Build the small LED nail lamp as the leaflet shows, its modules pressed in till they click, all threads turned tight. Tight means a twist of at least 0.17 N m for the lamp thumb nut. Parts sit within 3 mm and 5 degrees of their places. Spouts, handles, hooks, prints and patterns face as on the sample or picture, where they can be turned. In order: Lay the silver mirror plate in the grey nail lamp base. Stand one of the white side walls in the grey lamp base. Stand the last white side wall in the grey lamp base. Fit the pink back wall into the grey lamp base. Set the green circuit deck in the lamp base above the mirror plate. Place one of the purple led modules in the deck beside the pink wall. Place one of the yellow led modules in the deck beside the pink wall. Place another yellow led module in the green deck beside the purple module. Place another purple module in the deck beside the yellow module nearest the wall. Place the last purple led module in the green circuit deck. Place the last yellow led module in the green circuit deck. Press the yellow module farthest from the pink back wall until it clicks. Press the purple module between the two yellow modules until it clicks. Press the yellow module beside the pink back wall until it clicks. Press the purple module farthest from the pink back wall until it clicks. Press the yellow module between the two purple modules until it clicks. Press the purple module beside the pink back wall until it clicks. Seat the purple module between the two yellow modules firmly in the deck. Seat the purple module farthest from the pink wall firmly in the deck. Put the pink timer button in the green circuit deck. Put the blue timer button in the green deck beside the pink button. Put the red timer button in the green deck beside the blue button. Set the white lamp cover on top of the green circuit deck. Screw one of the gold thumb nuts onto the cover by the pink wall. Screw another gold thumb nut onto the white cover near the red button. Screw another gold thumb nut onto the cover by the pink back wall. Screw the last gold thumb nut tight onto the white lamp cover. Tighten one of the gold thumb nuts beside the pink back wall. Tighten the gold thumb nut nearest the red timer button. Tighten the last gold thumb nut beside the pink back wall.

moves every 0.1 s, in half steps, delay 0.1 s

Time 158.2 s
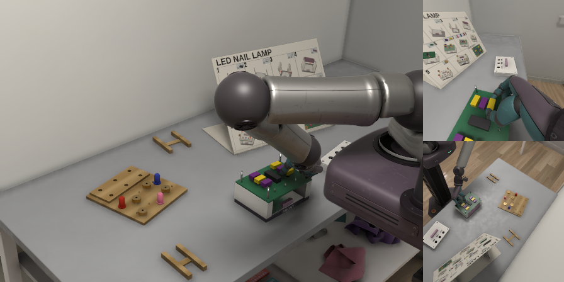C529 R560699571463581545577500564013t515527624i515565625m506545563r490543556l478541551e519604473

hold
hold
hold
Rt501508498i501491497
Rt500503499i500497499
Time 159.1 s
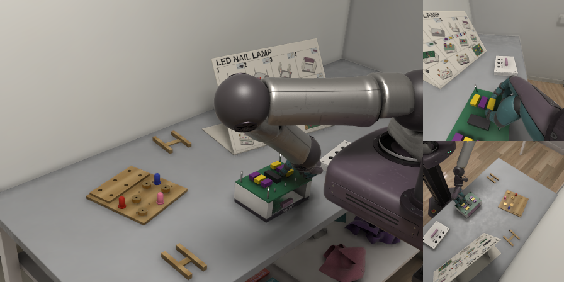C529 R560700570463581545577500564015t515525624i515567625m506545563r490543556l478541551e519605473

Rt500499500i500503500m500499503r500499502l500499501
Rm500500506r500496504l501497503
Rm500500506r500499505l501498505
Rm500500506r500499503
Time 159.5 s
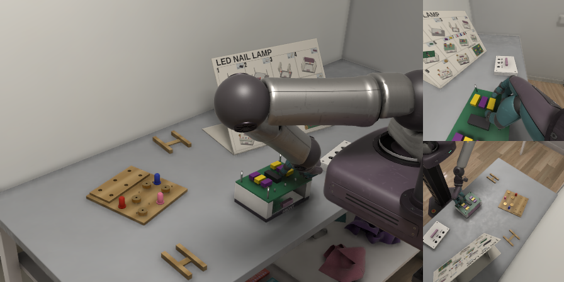C529 R560700570463581545577500564019t515523624i515571625m506544566r490542557l478540552e519605473

Rt500499500m500499505r500501505l500500502
Rm500499505l500500502
Rm500500504r500500502
Rm500501503r500500502
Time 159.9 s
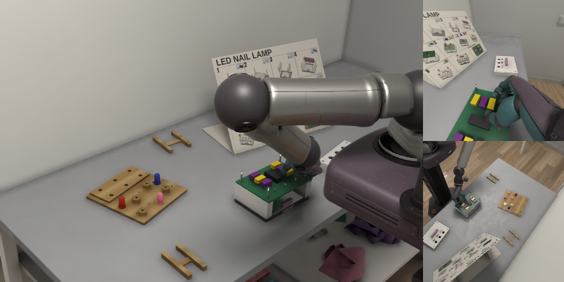C529 R559700570463581545577500564019t515523624i515571625m506543572r490541563l479539556e519605473

Rr500499501l500500502
R504492499
R504478499m500501501r500499501
R504468499
R502464500
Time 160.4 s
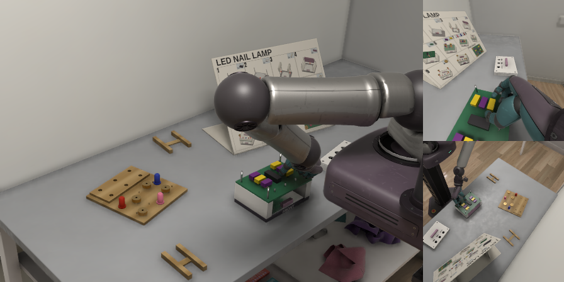C529 R560699570463581545577500564020t515522624i515571625m506543575r490540565l478539559e519604473

R502472500m500500499
Rl501500501
R502492502
hold
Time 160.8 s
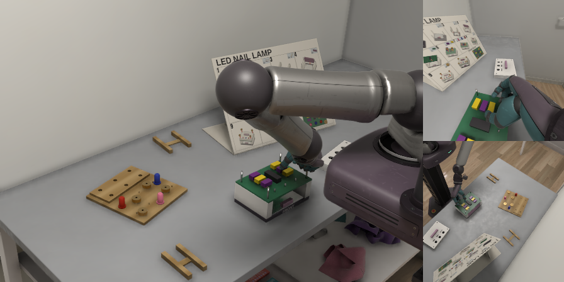C529 R560694570463581545577500564020t515522624i515571625m506544574r490540565l478539559e520598473

Rr500500501
hold
hold
Rt500496501i500505501m500500504
Rt500486502i502515502m499502520
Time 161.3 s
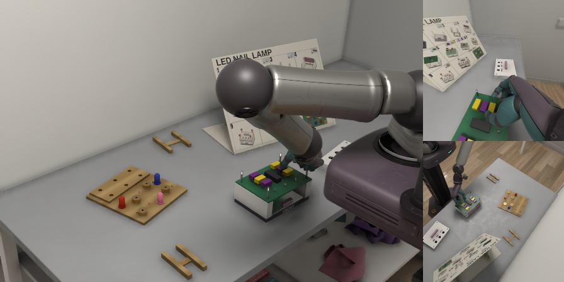C529 R560694571463581545577500564020t515522624i515571625m506544574r490540566l479539560e520598473

Rt500475501i505525501m498523542
Rt501471499i505527499m498552546
Rt501478497i506519497m501555530
Ri505511498m502542510
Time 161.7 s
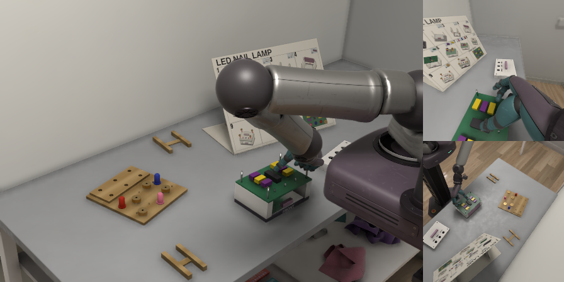C529 R560694571463581545577500564078t515495625i520599626m504576622r490540566l479539560e520598473

Rm502520500
hold
hold
hold
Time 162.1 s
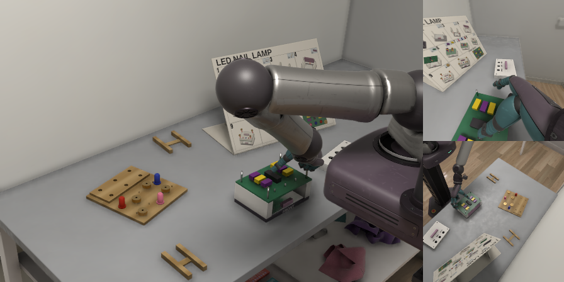C529 R560694571463581545577500564096t515488623i524604625m506606625r490540566l479539560e519598473

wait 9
R495492507500496498500t500506502i500496501m500495500
R487484517497490496500t500509502i500495501
R477476529494480493500i500496500m500495500e499466535
R471470537492474491500t500505500i500496499m500495500
R466466542492466489500t500503499m500495500
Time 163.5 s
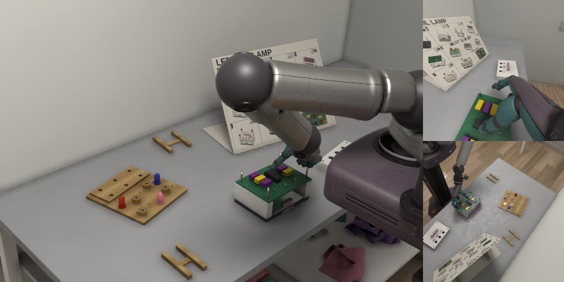C529 R558692572462582543574499567088t515496625i523596627m506602625r490540566l479539560e519595476

R464464542491462487500t500503499i500496498m500495500
R466464542491460487500t500504500i500500499m500495500
R469466537493458485500t500506500i500497500m500495500
R474468534493458485500t500506500i500496500m500495500
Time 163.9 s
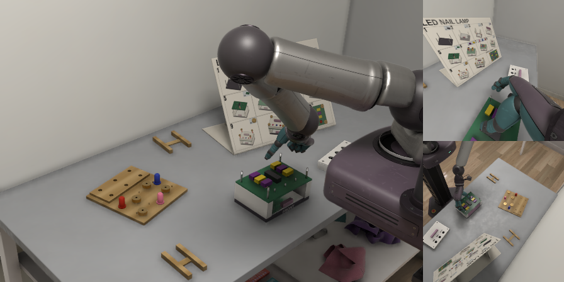C529 R552687579461587531559499580079t515500624i523593625m506596625r490540566l479539560e520586486

R477470529494458483500t500506500m500495500
R481474526494458483500t500505500i500496500m500495500e515462542
R484478522494458483500t500505500i500496500m500495500e513470536
R487480517497458484500t500505500i500496500m500495500
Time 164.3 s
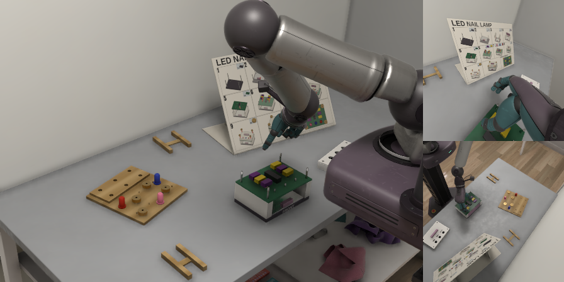C529 R547683583463591518539497592067t515506624i523589626m506589625r490540566l479539560e523578494

R492484512497458484500t500505500i500496500m500495500
R495486507499456484500t500505500i500496500m500495500
R497490505500456482500i500496500m500495500
R500494500500458482500t500504500i500495500m500495500
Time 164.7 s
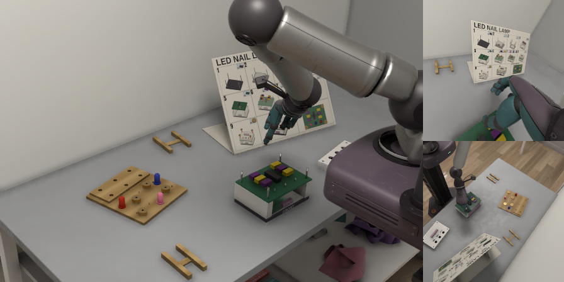C529 R545680585469595508516497599056t515512624i523584626m506583625r490540566l479539560e524574499

R504496497503458483500t500504500i500495500m500495500e493514507
R509500492503458483500i500495500m500495500
R512502489505458483500t500503500i500495500m500495500
R515504485505458483500t500504500i500495500m500495500e486536501
